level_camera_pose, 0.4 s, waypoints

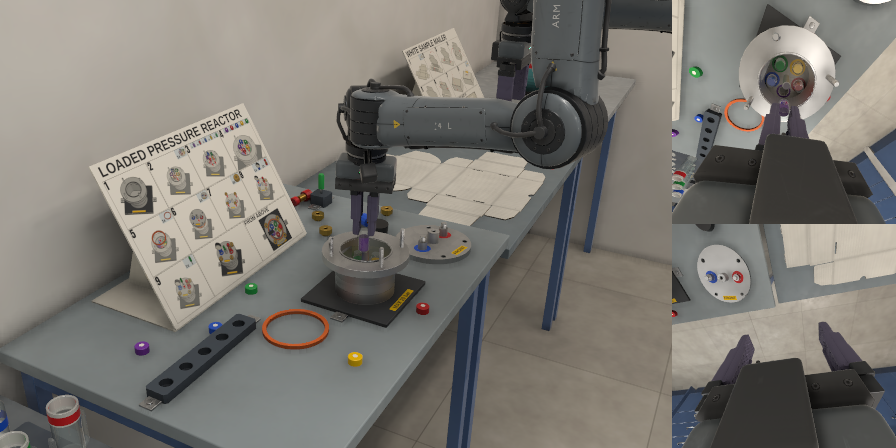R 359 410 1454, 0 100 0, 47 0 88, 94. L 54 542 1131, 0 100 0, 98 0 -19, 15. Base. Camera 1510, 0 43 90, 100 -1 0
R590603613500600500547500588094 L514636533500600500598500481015 B500500500

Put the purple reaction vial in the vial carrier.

L514645533500600500598500481010
